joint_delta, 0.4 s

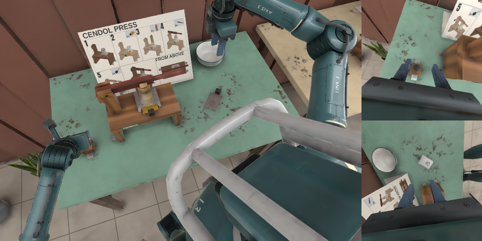R joints 111 49 -93 84 -78 105 143, 498 -297 305, -1 -2 -100, -96 29 1, 40. L joints 47 54 -48 108 50 -67 -152, 561 247 132, 62 -17 -77, -28 -96 -1, 54. Torso joints 343. Base. Camera 110 106 848, 38 -24 -89, -55 -83 0

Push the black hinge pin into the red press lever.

R500498499496499500498500 L498500499493500506495492 B500500500
